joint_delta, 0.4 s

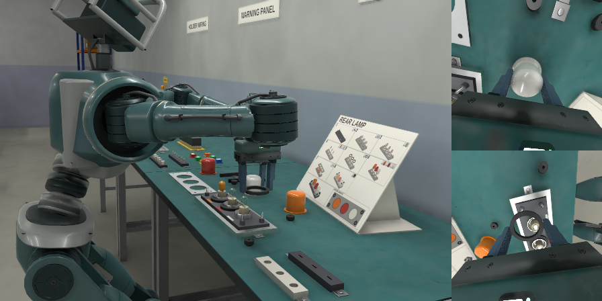R joints 96 47 -92 120 -86 90 -17, 383 -161 112, 0 0 -100, -100 0 0, 66. L joints 91 30 -101 85 -88 79 -35, 516 136 34, 0 0 -100, 100 0 0, 55. Torso joints 303. Base. Camera -113 -1164 419, 37 91 -19, 93 -37 2

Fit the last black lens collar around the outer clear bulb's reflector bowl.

R458446479517450466572496 L500500500500500500500497 B500500500
